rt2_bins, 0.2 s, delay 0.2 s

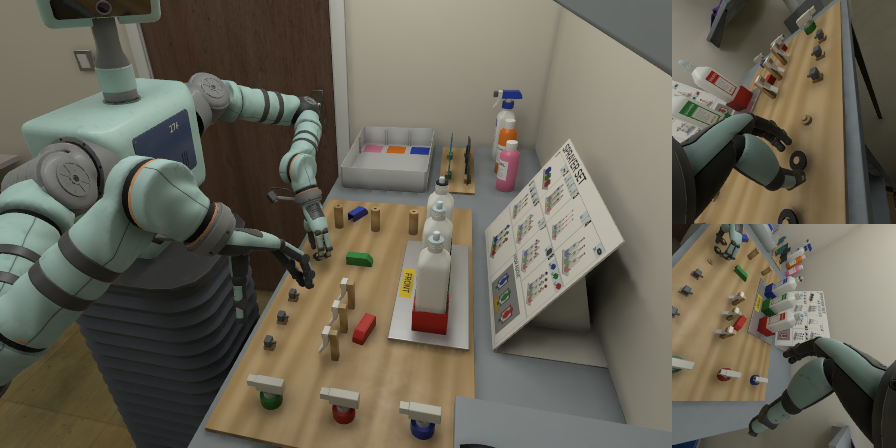R 430 -321 271, 28 -20 -94, 57 82 -1, 81, tips 13 -10 103, 20 89 104, 6 90 105. L 346 112 37, 0 0 -100, -71 71 0, 36, tips 12 -15 104, 20 -63 105, 6 -64 105. Base. Camera 635 -724 647, -24 82 -52, 97 24 -5

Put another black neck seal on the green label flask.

0 128 128 128 128 128 128 0 128 128 128 128 128 128 128 128 128 128 128 126 128 128 128 141 128 128 128 128 128 128 128 128 128 128 128 128
